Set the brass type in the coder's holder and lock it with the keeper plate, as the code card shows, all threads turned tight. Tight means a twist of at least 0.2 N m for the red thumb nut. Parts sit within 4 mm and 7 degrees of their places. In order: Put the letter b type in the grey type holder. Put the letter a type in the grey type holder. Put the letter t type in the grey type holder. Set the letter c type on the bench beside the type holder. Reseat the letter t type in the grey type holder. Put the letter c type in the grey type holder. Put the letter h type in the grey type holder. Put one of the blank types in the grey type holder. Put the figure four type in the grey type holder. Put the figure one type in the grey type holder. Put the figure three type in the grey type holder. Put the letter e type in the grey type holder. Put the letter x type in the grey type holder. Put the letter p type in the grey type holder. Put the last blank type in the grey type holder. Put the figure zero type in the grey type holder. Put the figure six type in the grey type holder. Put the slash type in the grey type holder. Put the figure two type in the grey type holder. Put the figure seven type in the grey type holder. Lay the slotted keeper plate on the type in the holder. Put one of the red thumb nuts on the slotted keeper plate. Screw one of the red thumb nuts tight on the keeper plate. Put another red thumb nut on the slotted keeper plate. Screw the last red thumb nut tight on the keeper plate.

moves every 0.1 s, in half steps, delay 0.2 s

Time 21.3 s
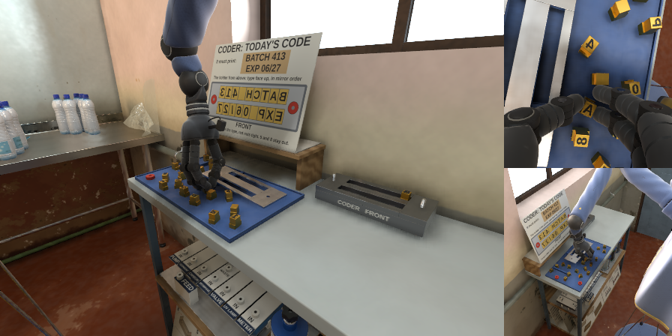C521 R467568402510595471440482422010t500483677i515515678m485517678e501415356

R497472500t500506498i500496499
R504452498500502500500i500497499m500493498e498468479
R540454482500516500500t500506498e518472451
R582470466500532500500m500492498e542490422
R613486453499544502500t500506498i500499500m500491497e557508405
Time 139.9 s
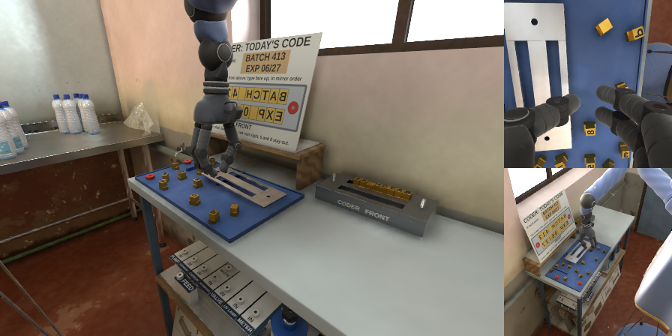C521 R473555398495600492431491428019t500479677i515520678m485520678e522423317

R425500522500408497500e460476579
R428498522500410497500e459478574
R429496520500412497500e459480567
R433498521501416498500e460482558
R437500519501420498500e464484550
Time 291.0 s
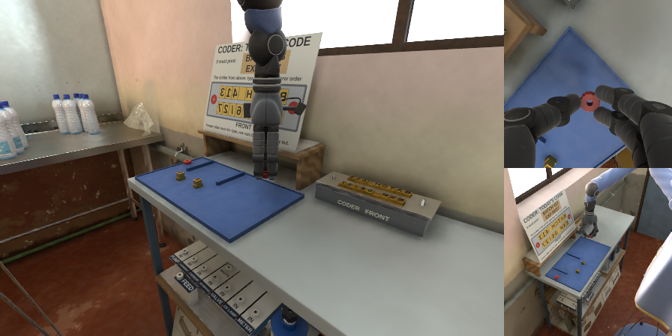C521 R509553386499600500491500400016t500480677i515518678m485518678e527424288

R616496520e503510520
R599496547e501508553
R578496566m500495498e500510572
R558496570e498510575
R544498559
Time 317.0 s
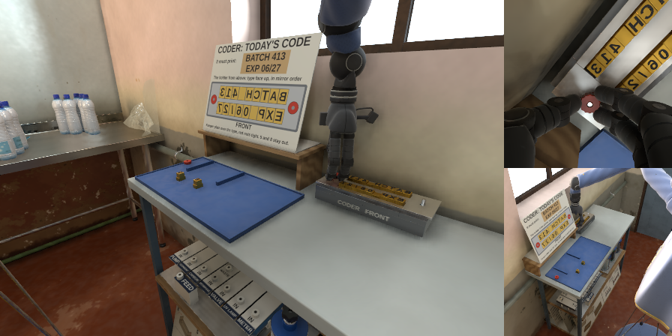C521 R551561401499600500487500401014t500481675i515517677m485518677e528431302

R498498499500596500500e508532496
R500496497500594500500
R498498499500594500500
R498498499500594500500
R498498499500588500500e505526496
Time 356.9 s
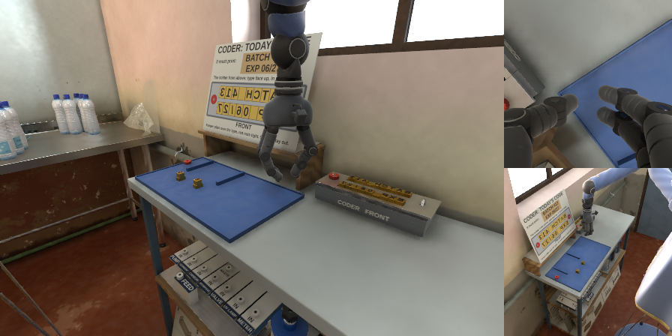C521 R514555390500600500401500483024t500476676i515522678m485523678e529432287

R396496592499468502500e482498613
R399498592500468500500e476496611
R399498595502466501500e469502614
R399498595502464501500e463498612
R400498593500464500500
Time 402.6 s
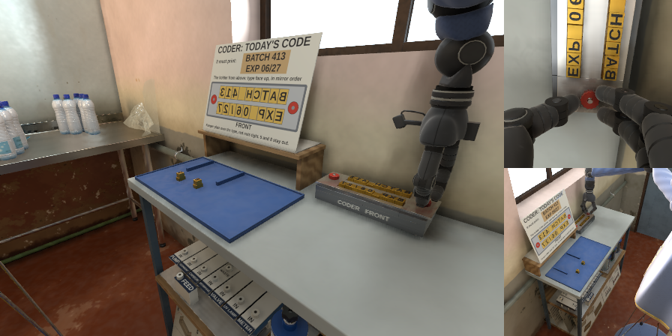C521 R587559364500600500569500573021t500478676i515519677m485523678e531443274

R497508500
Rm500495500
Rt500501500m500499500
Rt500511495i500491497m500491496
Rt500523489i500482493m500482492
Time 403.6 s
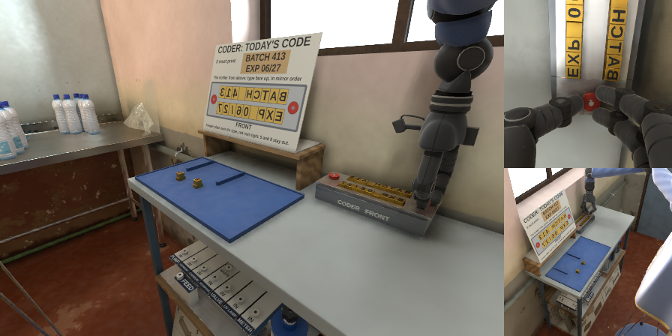C521 R587561364500600500571500571012t500483675i515519677m485516676e532445274

R499504502501540498500
R500506497501516498500i500483493m500478491
R500506497
R500506497500504500500
R500506497500510500500
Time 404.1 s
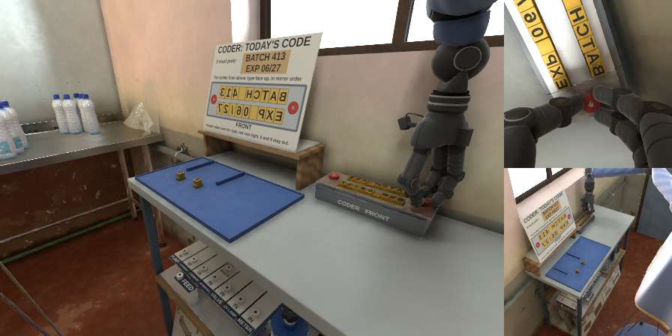C521 R586561364500600500594500535011t500483674i515515676m485518677e532447274

R498506499500534500500e502512504
R498506499500550500500
R500506497500538500500i500485493m500476490
R501506496500518500500
Ri500487494m500474489
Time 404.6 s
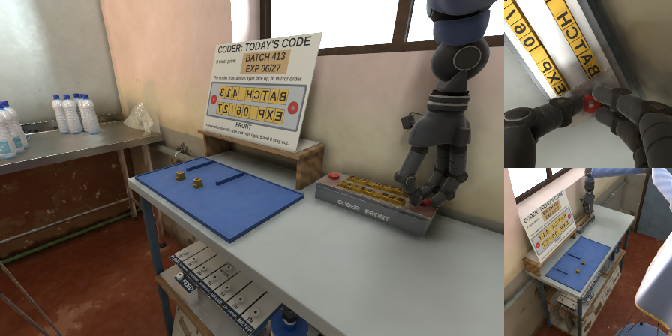C521 R586561365500600500599500517011t500484674i515514676m485520677e532448274

hold
Rt500518492i500492497m500481493
Rt500505498i500498499m500494498
Rt500499500i500501500m500501500
Rt500498500i500502500m500502500
Ri500502500
hold
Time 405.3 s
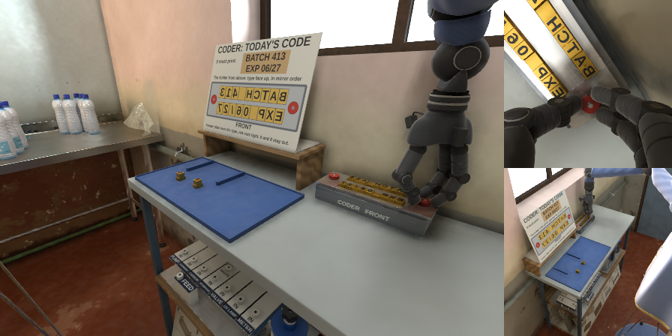C521 R586561365500600500599500510013t500481675i515513675m485521677e532449274

R497500493
R495478489i500502501m500502501e496472499
R491452489t500502500i500503501e492452494
R479424492e491450489
R463416500t500495500i500507500m500504500e489444492
R445422507t500484501i500517501m500513500e487444493
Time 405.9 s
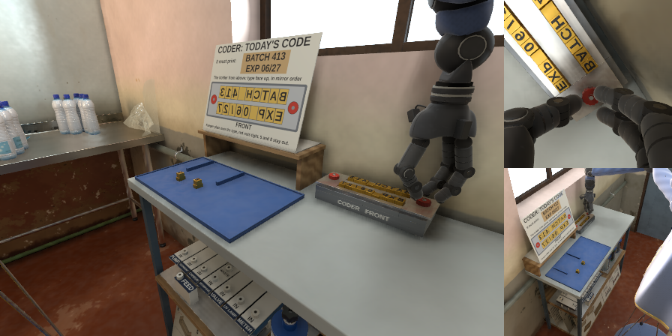C521 R586555364500600500600500509016t500481674i515516676m485523678e531443273

R432432515t500476502i500524502m500520500e490460493
R427442519t500480502i500520502e488456496
R424448519i500513501e486450502
R427452519t500495500m500504500e489462502
R434456516e493478500
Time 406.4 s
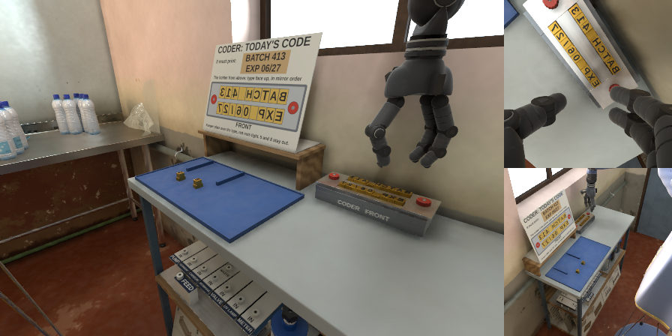C521 R572539366501600500600499509055t500461676i515537678m485539678e528429268

R449466512
R464476509t500499500
R481488506
hold
hold
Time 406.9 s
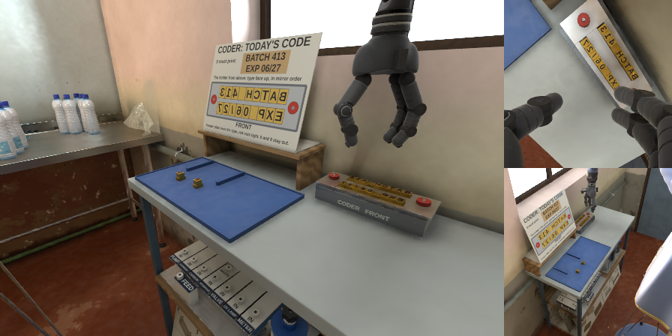C521 R558529369501600500600499509064t500456676i515542678m485543678e525421267

hold
hold
R496496499
hold
R496496502
R496496502
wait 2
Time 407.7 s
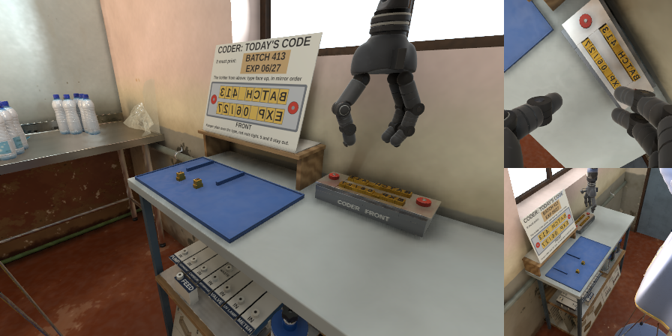C521 R557529370500600500600500509064t500456677i515542678m485543678e525421268

hold
hold
hold
hold
hold
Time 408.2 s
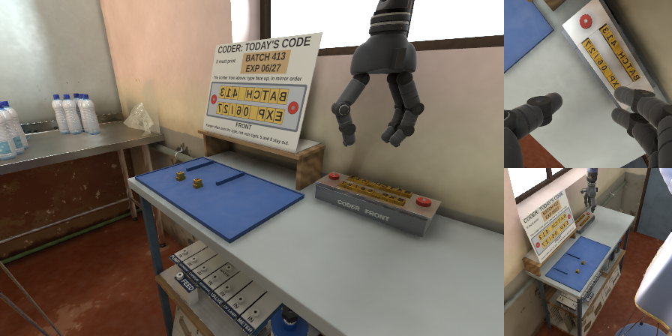C521 R557529370500600500600500509064t500456677i515542678m485543678e525421268

hold
hold
hold
hold
hold
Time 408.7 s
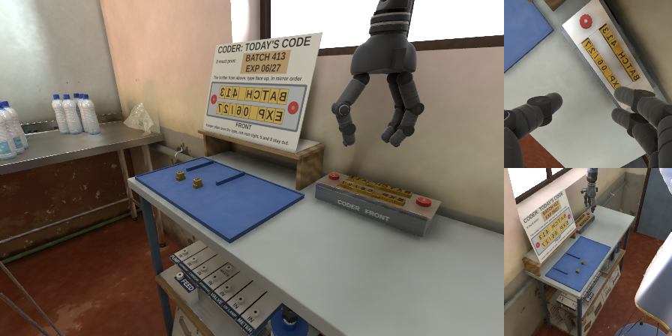C521 R557529370500600500600500509064t500456677i515542678m485543678e525421268

done
